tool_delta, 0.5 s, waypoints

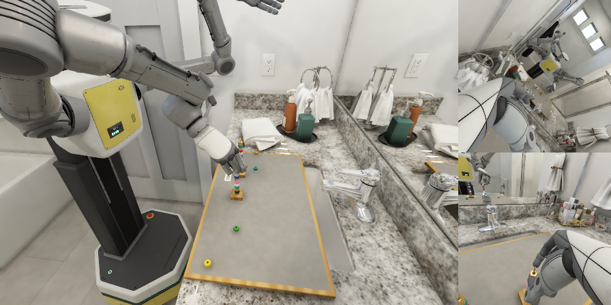R 14 383 500, 36 91 22, 57 -3 -82, 9, tips 17 33 122, 18 69 124, 7 48 77, -10 43 70. L 111 -39 838, 26 19 -95, -88 -35 -32, 104, tips 9 10 133, 25 -112 135, 7 -113 135, -11 -113 131. Base. Camera 512, -1 55 83, 100 2 0

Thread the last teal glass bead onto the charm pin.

R525501496500493500501t500499500i500500499m500500503r500500501 L500501500500500500500
